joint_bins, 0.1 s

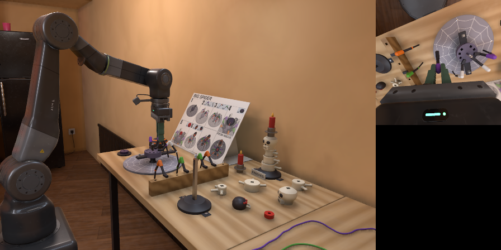R joints -11 23 82 -1 75 25, 521 16 142, 0 -2 -100, 24 97 -2, 12. Torso joints 360. Base. Camera 20 -908 427, 55 81 -22, 83 -56 2

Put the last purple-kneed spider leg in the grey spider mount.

125 132 124 128 129 165 0 128 128 128 128
